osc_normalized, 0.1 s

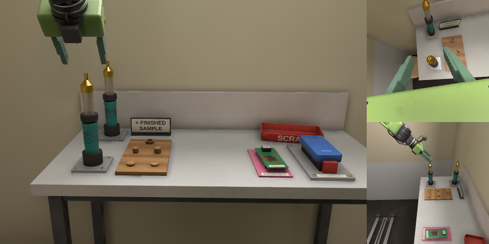R 911 88 253, 59 -32 -74, -47 -88 0, 70. Camera 179 312 340, 80 -52 -30, -55 -84 0

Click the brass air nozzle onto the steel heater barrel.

[-0.036, 0.015, 0.059, 0.000, 0.000, 0.000, -0.34]
